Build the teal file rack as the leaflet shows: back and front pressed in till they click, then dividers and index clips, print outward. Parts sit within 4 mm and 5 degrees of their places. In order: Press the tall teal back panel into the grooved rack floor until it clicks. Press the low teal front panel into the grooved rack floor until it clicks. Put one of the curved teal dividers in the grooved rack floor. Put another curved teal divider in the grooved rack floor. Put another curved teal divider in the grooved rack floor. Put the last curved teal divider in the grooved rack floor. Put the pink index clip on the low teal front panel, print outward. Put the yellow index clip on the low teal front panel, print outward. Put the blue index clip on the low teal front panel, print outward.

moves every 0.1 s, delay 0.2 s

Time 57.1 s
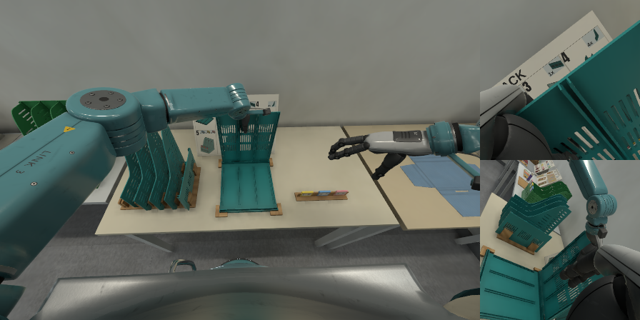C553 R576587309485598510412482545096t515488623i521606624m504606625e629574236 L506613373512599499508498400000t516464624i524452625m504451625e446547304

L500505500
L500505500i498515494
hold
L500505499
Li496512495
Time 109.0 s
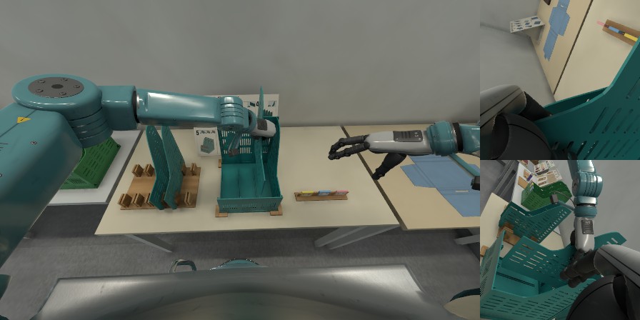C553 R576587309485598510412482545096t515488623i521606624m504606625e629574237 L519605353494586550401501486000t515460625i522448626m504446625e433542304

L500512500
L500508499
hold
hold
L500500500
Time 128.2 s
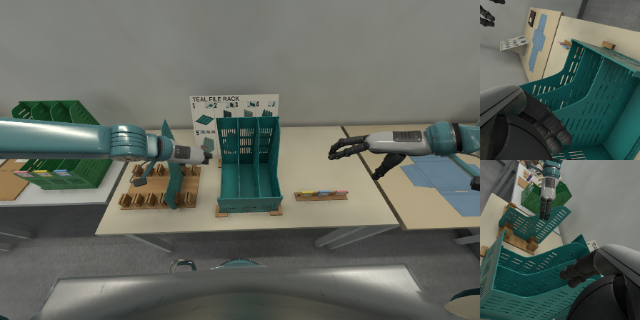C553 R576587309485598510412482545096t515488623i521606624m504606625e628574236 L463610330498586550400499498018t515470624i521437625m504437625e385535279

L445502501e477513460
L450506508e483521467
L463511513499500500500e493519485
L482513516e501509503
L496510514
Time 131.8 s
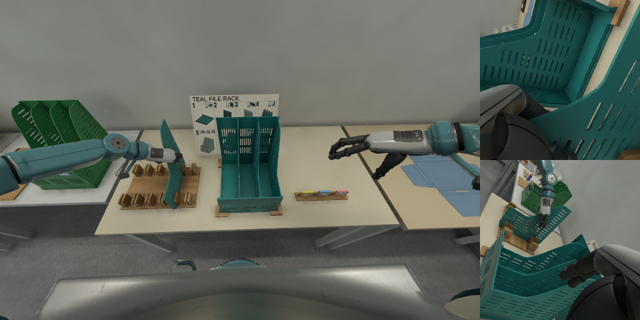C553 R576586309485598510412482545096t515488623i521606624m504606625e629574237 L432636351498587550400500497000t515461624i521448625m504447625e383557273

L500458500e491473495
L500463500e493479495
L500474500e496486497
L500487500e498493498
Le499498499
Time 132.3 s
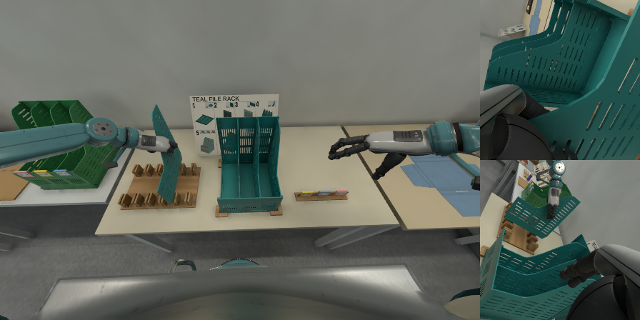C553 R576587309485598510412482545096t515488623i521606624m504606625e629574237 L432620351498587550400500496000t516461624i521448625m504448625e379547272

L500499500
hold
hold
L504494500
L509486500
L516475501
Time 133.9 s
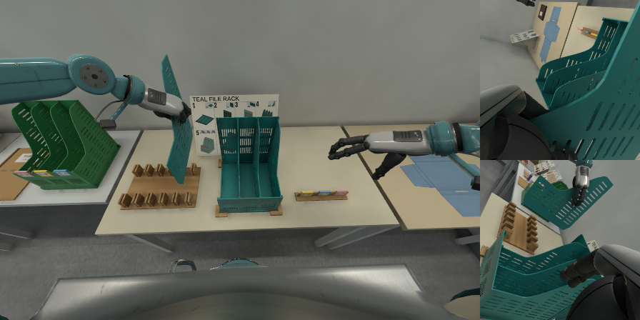C553 R576587309485598510412482545096t515488623i521606624m504606625e629574236 L455581351498586550400499497000t516461624i521448625m504448625e385523277

L532461501
L537473501
L540487501e528483514
L531499501500501500500
L518505501
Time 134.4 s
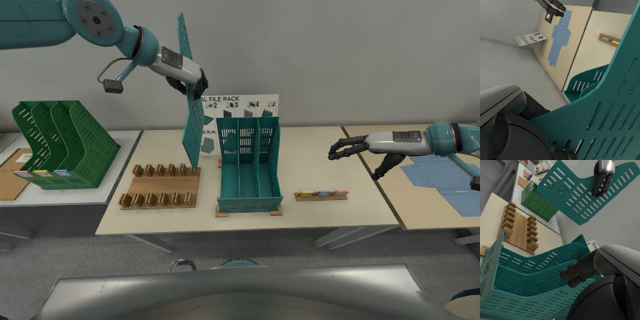C553 R576587309485598510412482545096t515488623i521606624m504606625e629574236 L470562352497586550400498497000t516461624i521448625m504448625e396511283

L507506500
hold
hold
hold
L500505499500499500500
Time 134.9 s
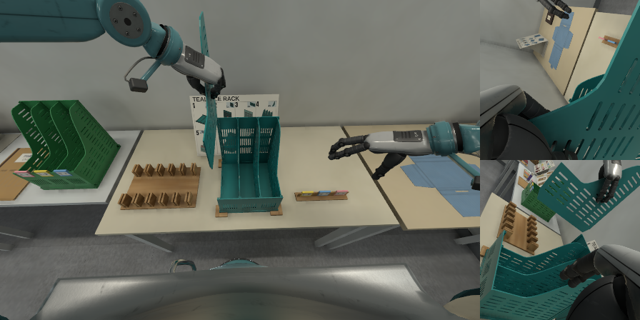C553 R576587309485598510412482545096t515488623i521606624m504606625e629574236 L481562352497586550400498498000t516461624i521448625m504448625e403509286

L501509499
L501510499
L500509499
L500509500t501485495
L500509500
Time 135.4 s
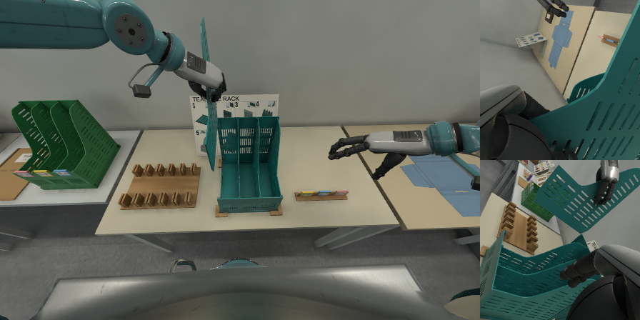C553 R576587309485598510412482545096t515488623i521606624m504606625e629574237 L481565352497586550400498497000t516461624i521448625m504448625e403509287

L500510500
L500513499e503500502
L500520500
L500528500
L500539500
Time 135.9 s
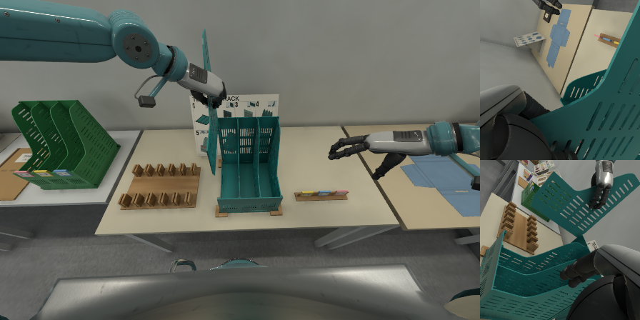C553 R576587309485598510412482545096t515488623i521606624m504606625e629574236 L481570352497586550400498497000t515461624i521448625m504448625e403511288

L500547500
L500551500e506524512
L500550500e504528511
L500543499e504524509
L500533499
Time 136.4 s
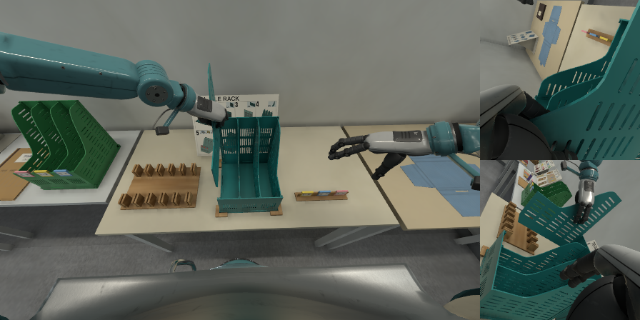C553 R576587309485598510412482545096t515488623i521606624m504606625e629574236 L481591352497586550400498497000t515461624i521448625m504448625e405518292

L500517500
L500505500
hold
hold
hold
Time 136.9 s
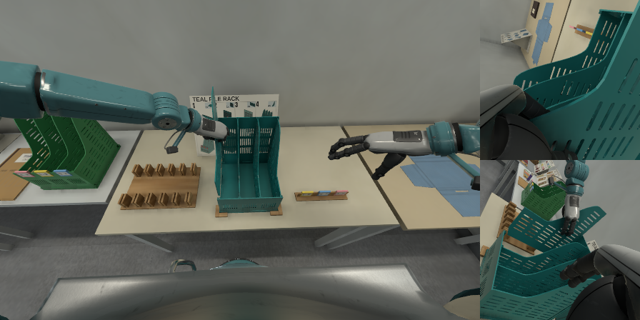C553 R576587309485598510412482545096t515488623i521606624m504606625e629574236 L481605352497586550400498497000t515461624i521448625m504448625e406527295

L500501500
L499503500499501501500e498506500
L499506500
L500508500
L500511500
L500512500
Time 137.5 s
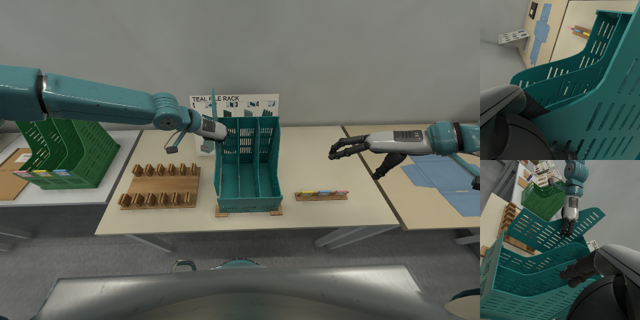C553 R576586309485598510412482545096t515488623i521606624m504606625e629574236 L481607352496587549400497498000t515461624i521448625m504448625e406528295

L500508500
hold
hold
hold
L500511499
L500523499
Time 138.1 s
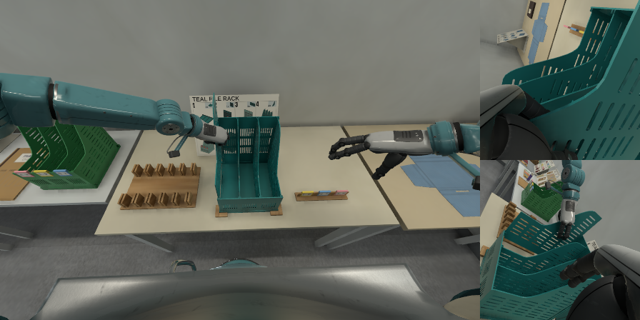C553 R576586309485598510412482545096t515488623i521606624m504606625e629574237 L481610352496587550400497498000t515461624i521448625m504448625e407532296

L500536500
L500542500
L500543499501500500500
L500537499
L500526500
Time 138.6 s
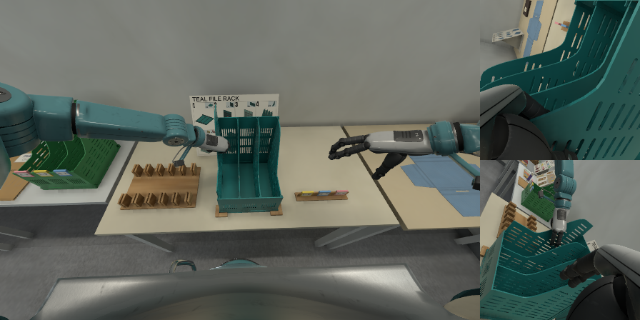C553 R576586309485598510412482545096t515488623i521606624m504606625e629574237 L481621352496587549400497498000t515461624i521448625m504448625e408542297

L500516500
L500508500
L500505500
hold
hold
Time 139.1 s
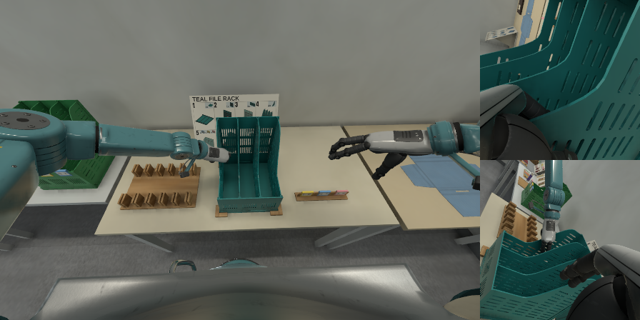C553 R576586309485598510412482545096t515488623i521606624m504606625e629574237 L481637352496586550400497498000t515461624i521448625m504448625e410552296

L500500500t500488496i499508497m501504499
L500499500t500496499i500503499m500501500
Lt500501500i500499500m500499500
L500499500t500501500i500499500
Lt500502500i500498500m500498500
Lt500502500i500498500m500497500
Lt500506500i500494500m500493500
Lt500506500i500492500m500492500
hold
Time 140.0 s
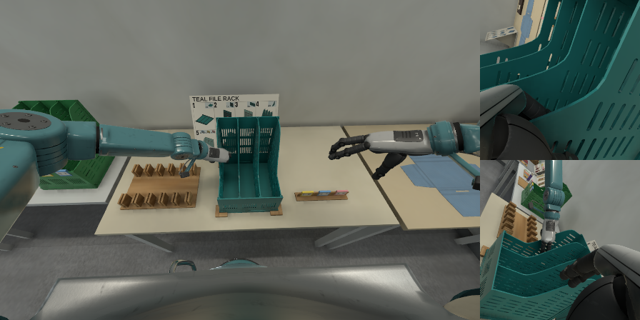C553 R576586309485598510412482545096t515488623i521606624m504606625e629574237 L481637352496586550400497498003t515463624i521445625m504445625e410552296

hold
Li500498500
R501501500t500502501i500498501m500497500 L500499499m500499500
R503505501499502500500t500508501i500492501m500492500 L500493495
R506510503499505500500t500511501i500489501m500488500 L501485489
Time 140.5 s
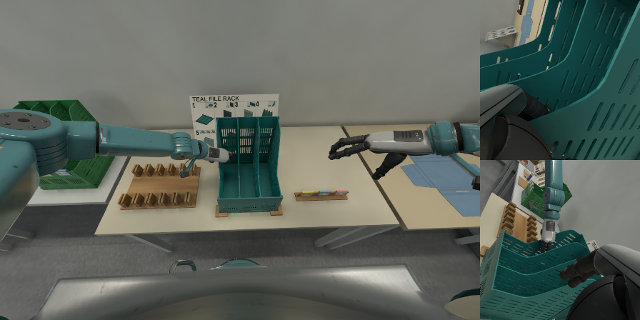C553 R576586309485598510412482545096t515488623i521606624m504606625e629574237 L481637352496586550400497498017t515469624i521437625m504437625e410552296

R511519505499510499500t500512500i500487500m500488500 L500474480
R516526508498514499500t500512500i500489500m500488500 L501464472
R519531509497517499500t500512500i500488500m500488500 L501457467
R520533510497518498500t500514500i500488500m500488500 L499456465498500499500
R521534509497518498500t500513500i500488500m500488500 L491461465494500495500
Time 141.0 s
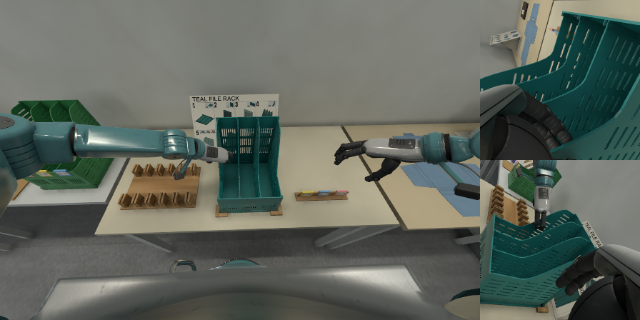C553 R581595312487599509421484559071t515504624i521589625m504590625e627577233 L481624342496586550400497498018t515469624i521437625m504437625e402550292

R521534509497518498500t500511500i500488500m500488500 L482468467489500492500
R520533510497518498500t500510500i500488500m500488500 L476480471486500490500e474470477
R519533510498518498500t500509500i500495500m500495500 L474488477484500489500e475479475
R520533510498518498500t500502500i500495500m500495500 L473492481484500488500e475499471
R520534510497518498500t500503500m500496500 L473493482484500487500
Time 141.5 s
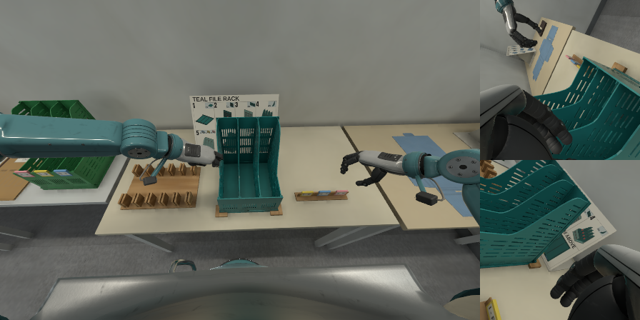C553 R592613317492599507443490582035t515521624i521570626m504572625e623583227 L474608325507593537400508498018t515469624i521437625m504437625e388539283

R520533511497518498500t500501500m500499500 L473494481484500487500
R520534510497518498500t501510498i500493498m500497499 L474495482485500488500
R521534510498518498500t500502500i500499500m500499500 L480495486488500491500
R521534510498518498500t500506499i500496499m500497499 L487497490492500494500
R519536510498517498500t499497501i500503501m500500501 L493499495496500497500
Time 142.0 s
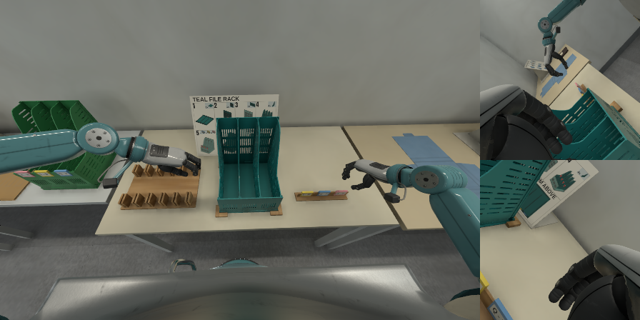C553 R602630322496600503469496595027t515526624i521566625m504568625e617590227 L462605316525596514404527493018t515469624i521437625m504437625e376544266

R516537509498514498500
R510531505498509498500
R505523502499505499500
R501512501m500500499
hold
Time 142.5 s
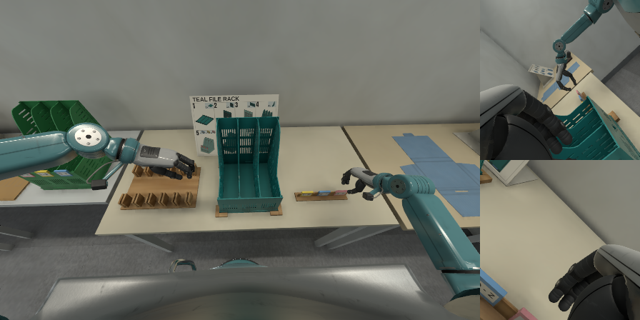C553 R611649326500600500496500600026t515527624i521567625m504567626e610597230 L459604312531595507405532491018t515469624i521437625m504437625e373545262

R500500500
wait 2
R500508500
R500516501
R501520501501500500500
R501518501t500503500i500497500m500498500
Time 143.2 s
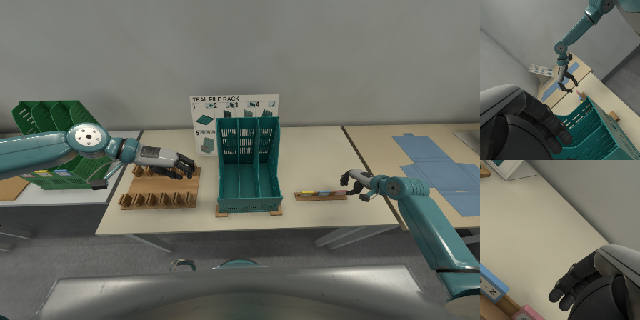C553 R611652326500600500497500600026t515526624i521567625m504567625e609598231 L459604313531595507405531491018t515469624i521437625m504437625e374545262

R500512501t500506500i500495500m500496500
R500506501i500494500
Rt500505500i500494500m500496501
Rt500505500i500494500m500496501
Rt500505500i500494500m500495500
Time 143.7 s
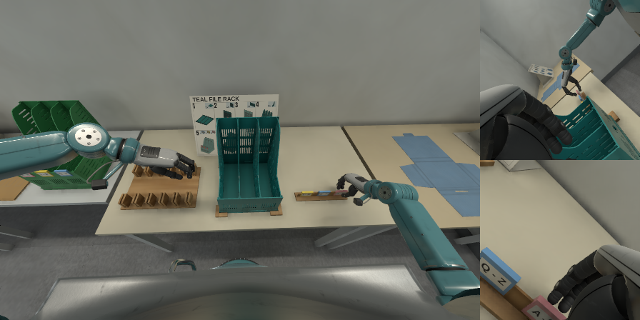C553 R612659327500600501497499600018t515531625i521563626m504564625e607600232 L459604313531595507405531491018t515469624i521437625m504437625e374545262

Rt500505500i500494500m500494500
Rt500505500i500494500m500494500
Rt500500499i500499500m500495500
Rt500500499i500499499m500494499
Rt500505499i500495498m500499499
